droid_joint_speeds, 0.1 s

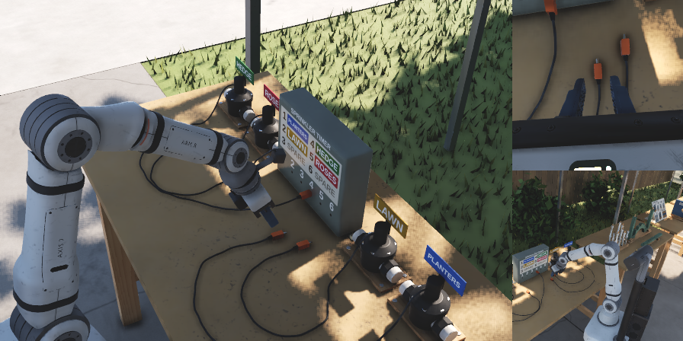R joints 4 9 118 -13 29 26, 564 -56 928, 40 -14 -91, -32 -95 0, 33. Torso joints 365. Camera -188 -801 1905, 54 56 -63, 72 -69 0

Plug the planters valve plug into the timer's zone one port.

[0.08, 0.17, -0.03, 0.21, -0.11, -0.30, 0.70, 0.000]
